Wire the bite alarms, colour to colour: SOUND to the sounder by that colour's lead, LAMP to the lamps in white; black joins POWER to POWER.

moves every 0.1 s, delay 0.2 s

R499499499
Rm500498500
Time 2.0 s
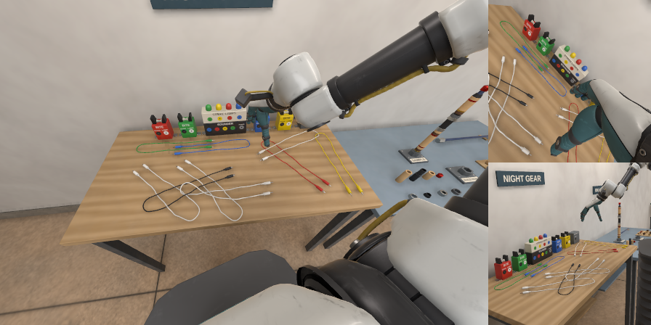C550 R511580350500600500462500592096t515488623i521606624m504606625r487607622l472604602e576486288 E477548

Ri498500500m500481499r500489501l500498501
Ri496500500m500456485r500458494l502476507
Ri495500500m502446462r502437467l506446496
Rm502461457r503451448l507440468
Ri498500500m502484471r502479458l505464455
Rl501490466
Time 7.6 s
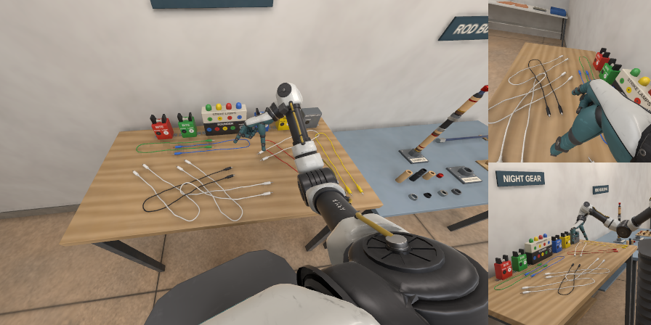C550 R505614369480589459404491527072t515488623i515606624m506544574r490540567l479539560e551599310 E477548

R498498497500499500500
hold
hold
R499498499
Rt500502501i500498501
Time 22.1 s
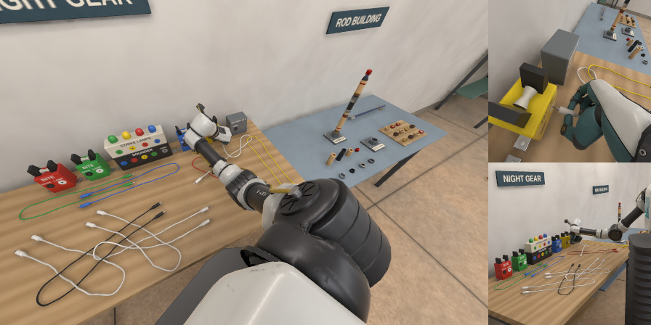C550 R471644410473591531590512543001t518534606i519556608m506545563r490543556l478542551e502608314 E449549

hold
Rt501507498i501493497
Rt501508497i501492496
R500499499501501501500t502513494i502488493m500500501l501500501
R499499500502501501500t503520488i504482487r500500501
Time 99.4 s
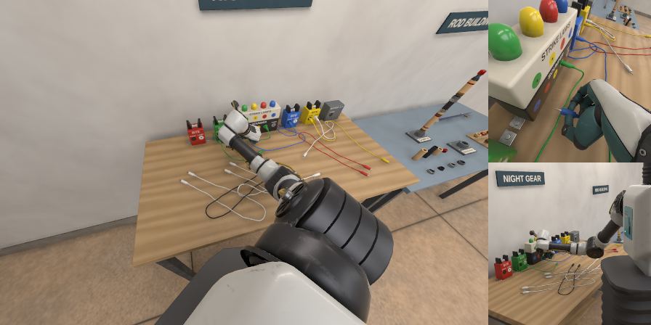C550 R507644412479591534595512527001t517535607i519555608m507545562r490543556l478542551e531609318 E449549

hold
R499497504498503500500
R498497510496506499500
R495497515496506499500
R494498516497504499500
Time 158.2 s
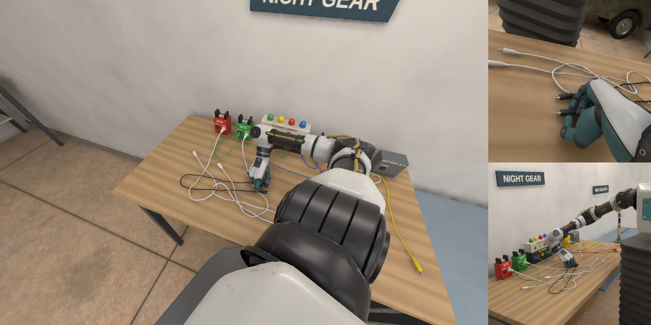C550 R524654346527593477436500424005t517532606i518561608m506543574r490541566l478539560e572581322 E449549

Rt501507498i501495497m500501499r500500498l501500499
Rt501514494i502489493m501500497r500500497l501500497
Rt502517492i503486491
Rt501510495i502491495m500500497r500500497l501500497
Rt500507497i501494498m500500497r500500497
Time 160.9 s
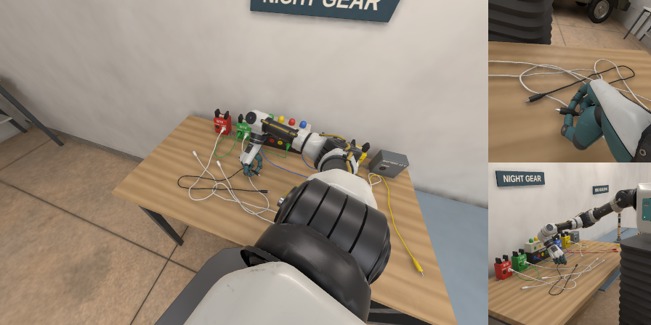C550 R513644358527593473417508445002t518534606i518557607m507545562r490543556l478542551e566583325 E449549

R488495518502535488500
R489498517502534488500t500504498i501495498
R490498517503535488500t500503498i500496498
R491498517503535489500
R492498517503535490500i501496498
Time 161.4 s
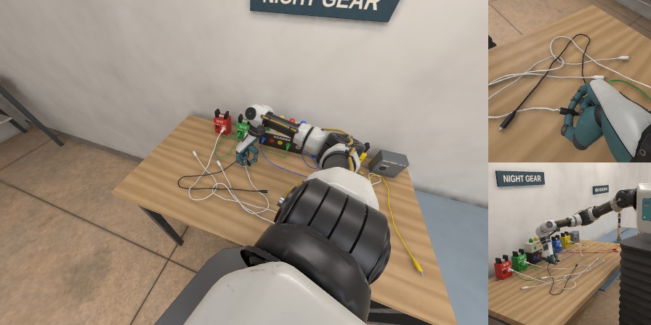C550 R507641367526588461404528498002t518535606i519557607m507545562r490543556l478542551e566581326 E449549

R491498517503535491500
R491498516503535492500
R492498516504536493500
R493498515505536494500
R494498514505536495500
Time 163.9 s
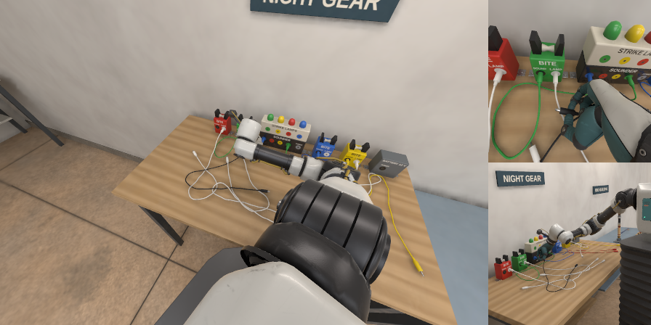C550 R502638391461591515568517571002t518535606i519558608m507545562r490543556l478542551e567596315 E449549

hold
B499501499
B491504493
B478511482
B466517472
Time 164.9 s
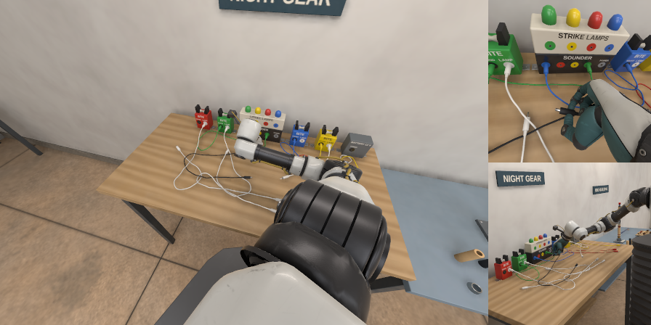C549 R501637392461591515568517572002t518535605i519558608m507545562r490543556l478542551e564595319 E449549

hold
hold
hold
hold
hold
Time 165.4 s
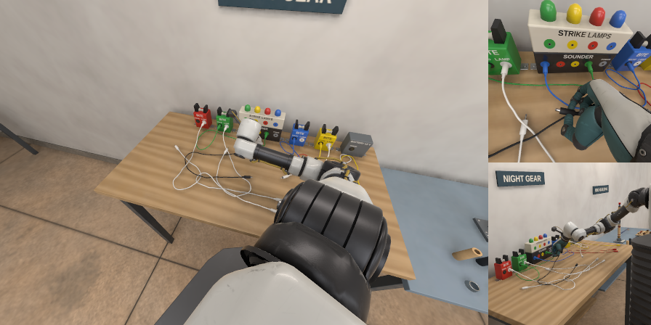C550 R502639391462591514568517571002t518535605i519558608m507545562r490543556l478542551e567596313 E449549

hold
hold
R506500501500506499500
R515499502500513499500
R524499503499523500500
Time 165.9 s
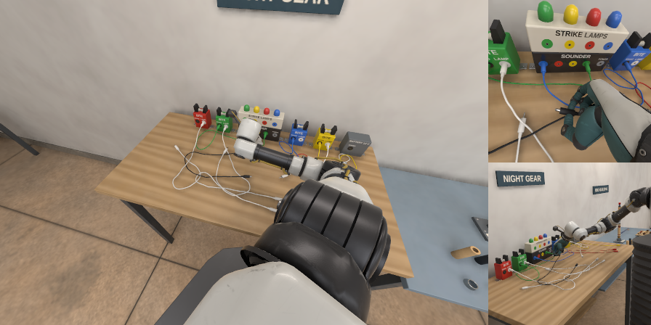C550 R502638391461591515568517571002t518535605i519557608m507545562r490543556l478542551e567596315 E449549

R530499504499531501500
R533500504499537501500
R534500505500538501500
R535500506500538501500
R536501507501537501500
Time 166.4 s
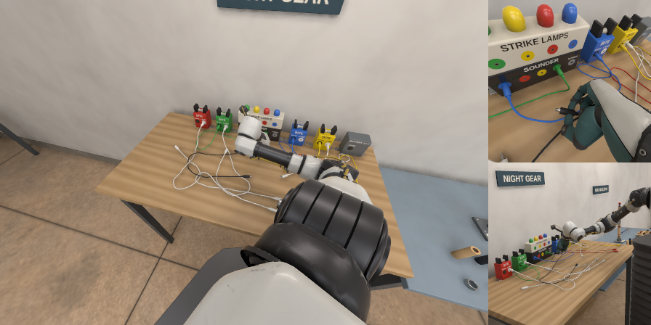C550 R515639394471591529592519534002t518535605i519557608m507545562r490543556l478542551e566596316 E449549

R537505511501535501500
R537508514501531501500
R530510515501521501500
R520510513501510501500
R510506508501503501500
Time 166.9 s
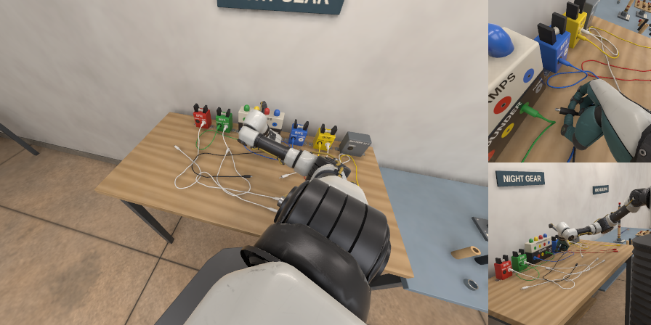C550 R533642399489590542596521480002t518535605i519558608m507545562r490543556l478542551e561596319 E449549

hold
hold
hold
R499499499
hold
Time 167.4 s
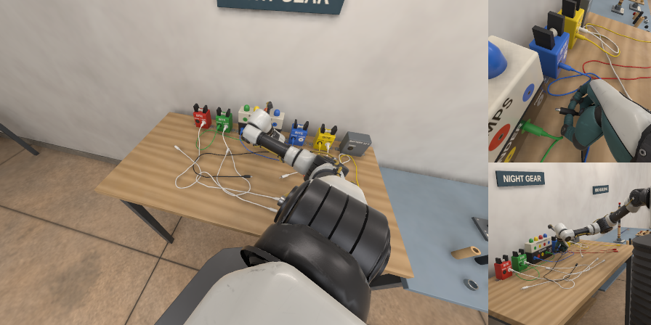C550 R537644402490590543594522475002t518535605i519557608m507545562r490543556l478542551e560596319 E449549

hold
R501498502499503500500
R502498505497506501500
R502498507496509501500
R502497507495510501500
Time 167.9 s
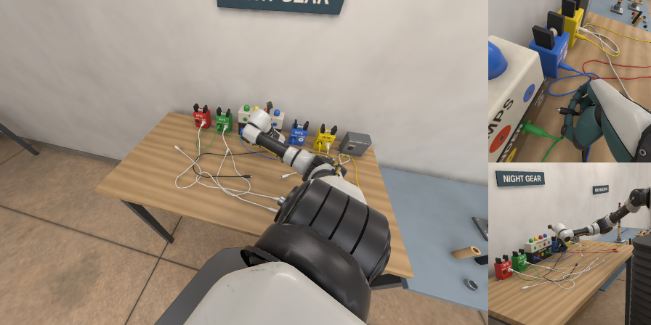C550 R538644403491590543594522473002t518535605i519557608m507545562r490543556l478542551e559597320 E449549

R502498507496508501500
R502498507
R502499504499502500500
R501498501
hold
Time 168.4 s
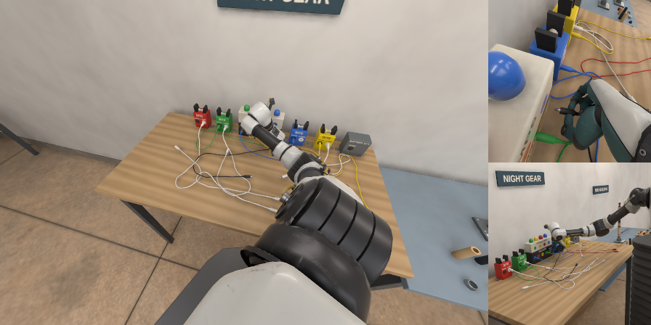C550 R539645407494592538589522461002t518535605i519557608m507545562r490543556l478542551e549598323 E449549

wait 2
R500498499
R501498501
R502498504
R502497506
R502497506
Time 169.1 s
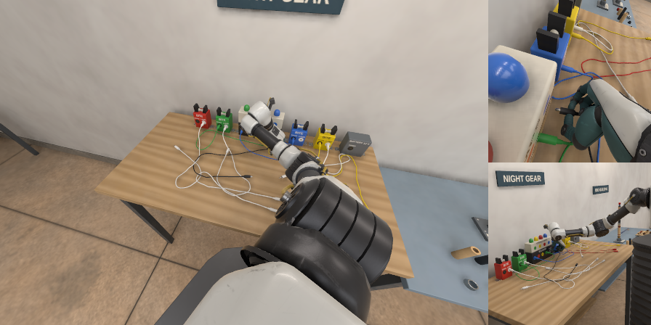C550 R539644407494593537589521460002t518535605i519557608m507545562r490543556l478542551e547598324 E449549

R501497505501500500500
R500498505
R500498504
R500498502t501503499i501494496
Rt501504499i501493496
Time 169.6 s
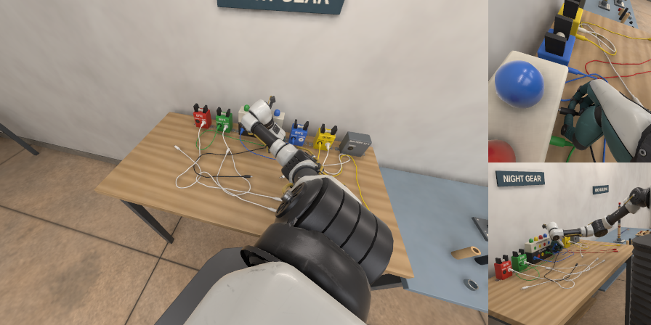C550 R540644411494592538589522460002t518535605i519558608m507545562r490543556l478542551e544598325 E449549

Rt501505499i501492496
Rt501506498i501492496
Rt502508497i502490495
R500497500t502509496i502490494
R500496500t502511496i502489494
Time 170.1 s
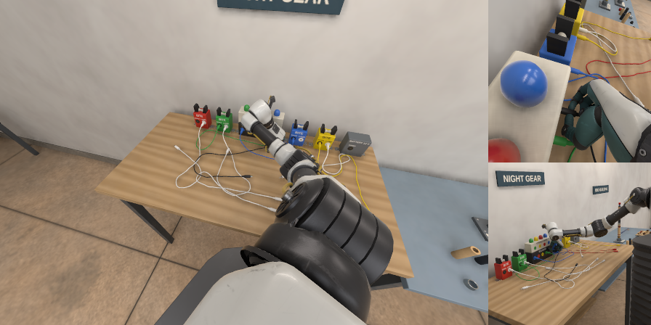C550 R540644411494592538589522460001t517535605i519557607m507545562r490543556l478542551e543598326 E449549

hold
R499498501
R500500501
hold
R502498500
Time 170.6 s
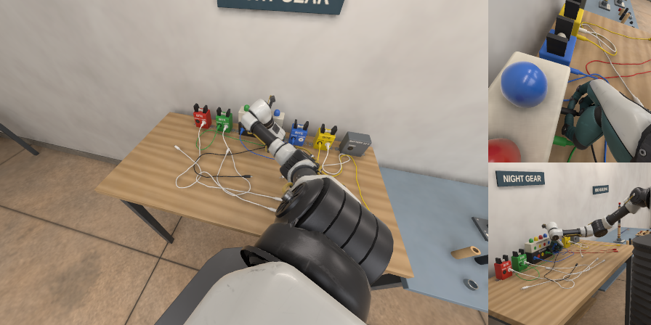C550 R540644411495592538589522460000t517536606i520557607m507545562r490543556l478542551e543598326 E449549

R502496500
hold
R500495500
R499497500
hold
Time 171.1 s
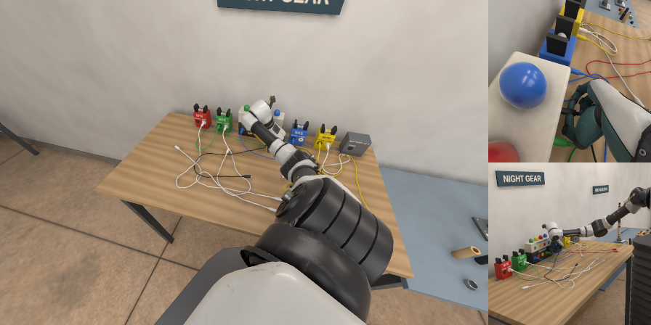C550 R540644411494592538589522460000t517536606i520557607m507545562r490543556l478542551e544598326 E449549

hold
R500498501
Rt504510495
hold
hold
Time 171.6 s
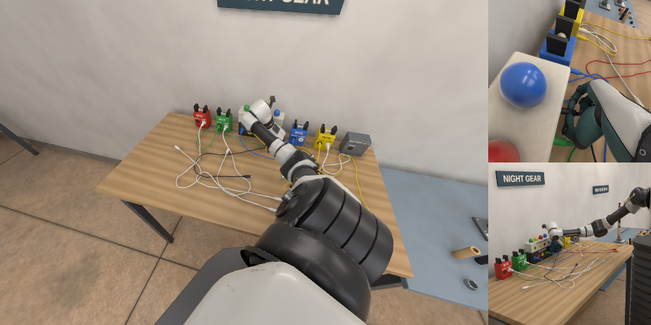C550 R540644411495592538589522460000t517536606i520557607m507545562r490543556l478542551e544598326 E449549

R499498498
R499498495
R498498492
R498497491
Rt501507497i500492496r500501499
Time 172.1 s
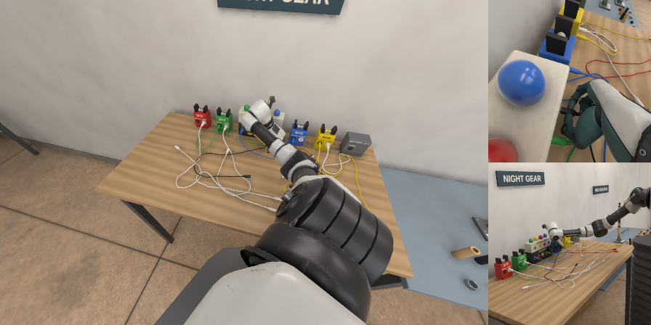C550 R540644411494592538589522460000t519535606i520557607m507545562r490543556l478542551e544598325 E449549

Rt501504499i499495498l500500499
Rt501504498
R500499498
hold
hold
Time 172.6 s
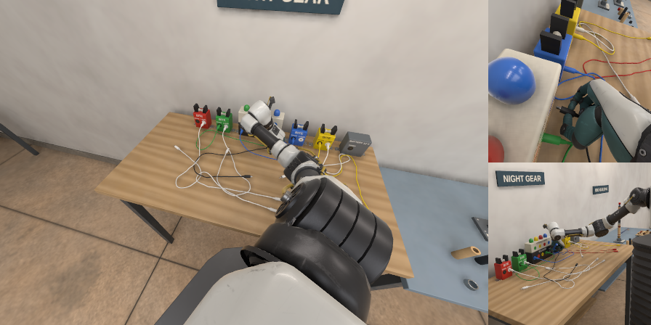C550 R539644409494592538589522460002t519534607i519557608m507545562r490544555l478542550e546598324 E449549

R500497499502495499500
R501497499504490499500
R502498499505487499500
R502498500505488499500
R501498502
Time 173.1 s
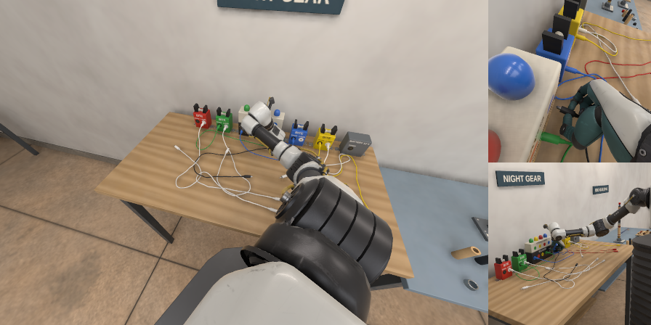C550 R539644409493592540592522466002t520534606i518557608m507545562r490544555l478542550e550598323 E449549

R500498504
R500498505500499500500
R501499505t499505498
hold
Ri501494497
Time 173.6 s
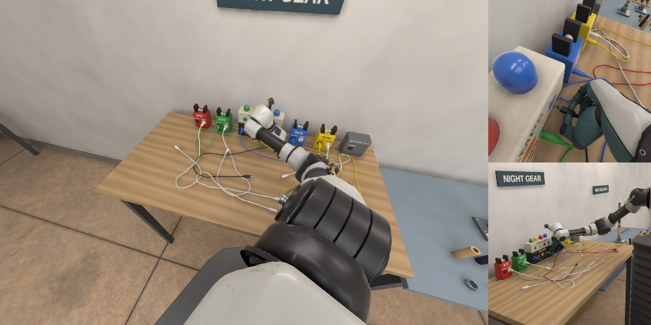C550 R540644410489590543595522477002t520534606i518557608m507545562r490544555l478542550e554597322 E449549

Rt500507497i501493496l501500501
Rt501508496i502492495
Rt501509496i502491495
Rt501510495i502490494
R500497501499501500500t502516491i503484490m500500501r500499501
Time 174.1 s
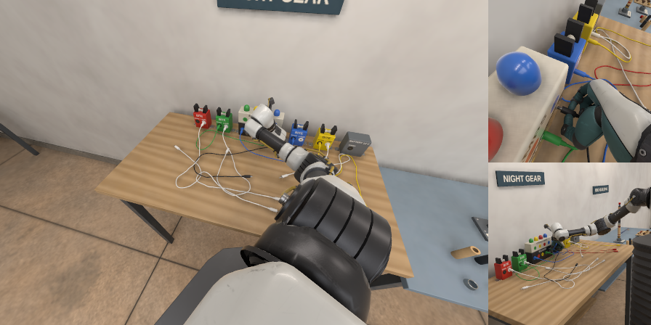C550 R540644411489590542595522478001t518535606i519557608m507545562r490544555l478542551e554597322 E449549

R500497501497503500500t503522486i505479485
R500497503496505501500t503522486
R499497506497506501500t503522486i505479485
R500497508498506500500r500500499
R500497509499506500500
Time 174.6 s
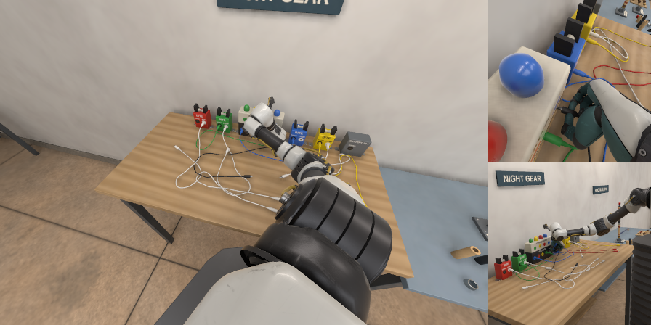C550 R540644411490591540594522474000t518536605i519556607m507545563r490543557l478542551e551597324 E449549

R501496510499505500500
R501496511
R501497511
hold
hold
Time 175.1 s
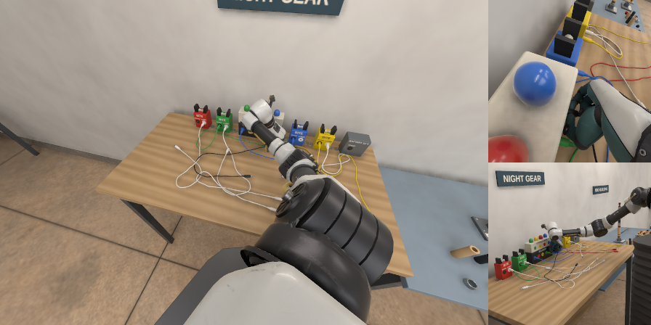C550 R541644414493592538591522465000t515537605i519557607m507545563r490543556l478542551e542598328 E449549

hold
R500497502t503511494i502488493
R500498499500499499500t500500499i500499500
R500498499t500498500i499501500
R500497499t500496500i497503499
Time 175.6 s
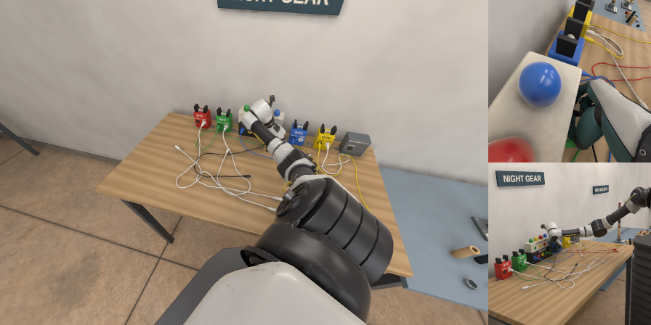C550 R541644415493592538591522465000t515536605i522557608m507545563r490543556l478542551e541598328 E449549

R500491495500499500500t500492502i498507500m500499503r500499502l500499501
R499484490499496498500t502491503i498508500m500499506r500497503l500500503
R496480481496486496500t502496501m500499507r500498506l500499503
R491482476492475495500t502500500i499501500m500500506r500499504l501497504
R488486478488468495500i500499500m500500505r500500503l501498504
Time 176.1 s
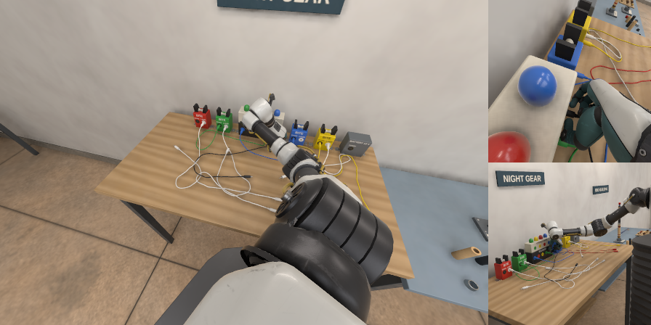C550 R540641412493593537593519468013t515527607i517566608m507544568r490540559l478541553e545597325 E449549

R486490483486466496500t501501500r500500502l501499503
R483492488486465498500r500500502
R481494490486465499500r500500502l500500502
R481497490485466500500r500500502
R482500489484466501500r500500502
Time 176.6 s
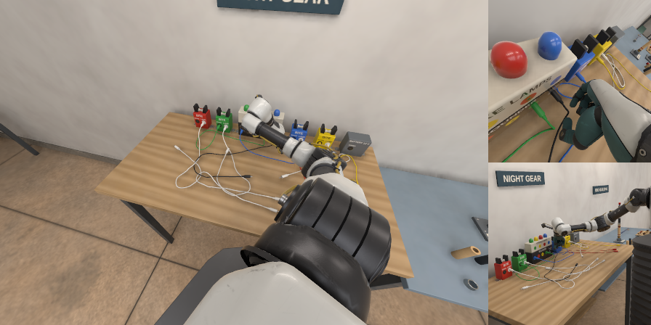C550 R534637403486598513598512517012t517528606i517566608m507544574r490540564l479539558e558593323 E449549

R484502489484466502500
R485503490485466502500
R486504490485466503500
R487503490486466504500
R489502490486466505500
